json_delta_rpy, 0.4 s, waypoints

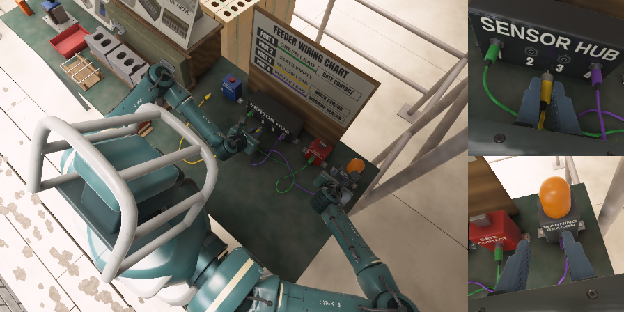R 530 -264 162, 75 1 -66, 1 -100 0, 38. L 516 73 83, 83 0 -56, 0 -100 0, 13. Base. Camera 57 -216 1071, 30 26 -92, 66 -75 0

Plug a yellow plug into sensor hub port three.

{"right": {"position": {"x": -0.1, "y": -0.2, "z": 0.7}}, "left": {"position": {"x": 28.3, "y": -25.7, "z": -24.0}, "rotation": {"roll": -0.2, "pitch": -0.1, "yaw": -0.2}, "grip": 0.00}, "base": {"forward": 0.1, "left": -0.3, "turn_left": 0.0}}
